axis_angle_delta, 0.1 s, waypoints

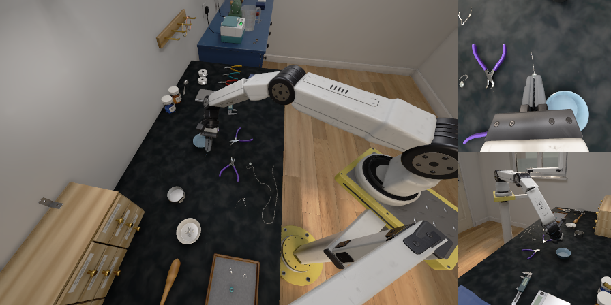R 587 269 817, -48 46 -75, 70 72 -1, 1. Camera 169 440 1435, 47 -31 -83, -56 -83 0

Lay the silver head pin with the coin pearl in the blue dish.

position: 2.9 -0.7 -0.1; rotation: -0.40 -0.36 -0.84 10.3; gripper: 0.0
